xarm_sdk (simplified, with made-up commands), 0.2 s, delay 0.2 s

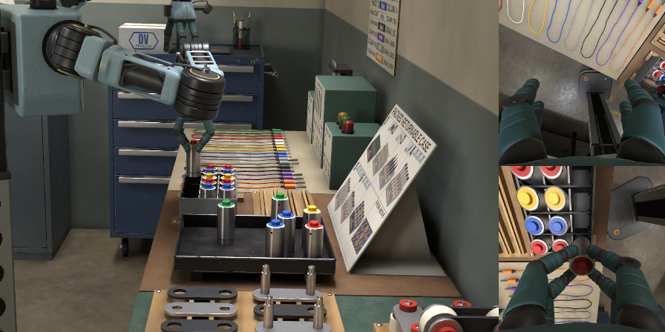R 380 -130 142, 0 0 -100, -91 43 0, 10, tips 19 -12 130, 19 14 130, -19 15 130, -19 -14 130. L 465 174 337, 0 0 -100, 0 -100 0, 112, tips 19 66 131, 19 -66 131, -19 -66 131, -19 66 131. Base. Camera -364 -1911 603, 43 86 -26, 90 -44 3
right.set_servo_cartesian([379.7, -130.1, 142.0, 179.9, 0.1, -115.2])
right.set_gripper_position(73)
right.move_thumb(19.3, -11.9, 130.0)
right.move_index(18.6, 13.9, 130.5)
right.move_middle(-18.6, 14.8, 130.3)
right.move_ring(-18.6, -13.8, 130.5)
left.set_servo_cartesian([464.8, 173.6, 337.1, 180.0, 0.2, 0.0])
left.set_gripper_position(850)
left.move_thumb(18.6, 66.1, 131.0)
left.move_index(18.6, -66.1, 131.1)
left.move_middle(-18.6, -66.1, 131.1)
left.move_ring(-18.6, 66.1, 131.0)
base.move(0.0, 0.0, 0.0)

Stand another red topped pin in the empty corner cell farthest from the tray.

right.set_servo_cartesian([379.4, -130.6, 93.1, 179.9, 0.1, -115.2])
right.set_gripper_position(0)
right.move_thumb(18.3, -1.5, 125.4)
right.move_index(18.6, -3.5, 121.8)
right.move_middle(-18.6, -1.7, 122.6)
right.move_ring(-18.6, 4.0, 122.6)
left.set_servo_cartesian([464.3, 173.4, 337.3, 180.1, 0.1, 0.0])
base.move(-0.1, -0.2, 0.0)
